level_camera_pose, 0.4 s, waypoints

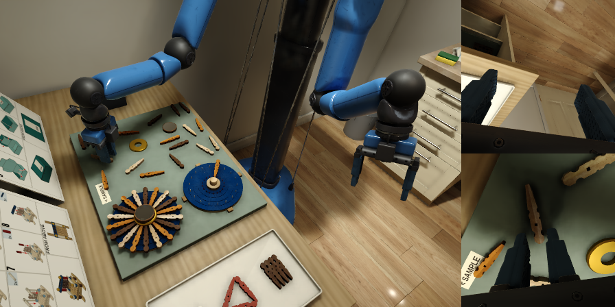R -321 646 593, 0 100 0, 24 0 97, 23. L 381 492 398, 5 91 -40, 78 -29 -55, 94. Base. Camera 693, 6 72 70, 100 -8 0
R420661398500600500524500597023 L595623350505591460578471445094 B500500500

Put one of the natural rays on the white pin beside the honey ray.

R420665399500600500522500598023
